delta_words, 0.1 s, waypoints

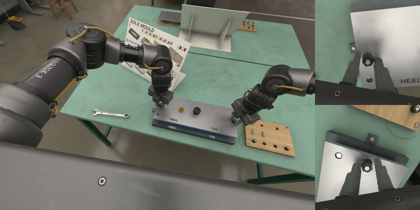R 377 633 297, 0 100 0, 31 0 -95, 26. L 15 631 389, 1 100 0, 84 0 -54, 26. Base. Head 9 59. Camera 1514, 0 85 52, 100 0 0

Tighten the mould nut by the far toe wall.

R right 0 ccw 41 L right 1 down 1 ccw 41 B500500500 E496500
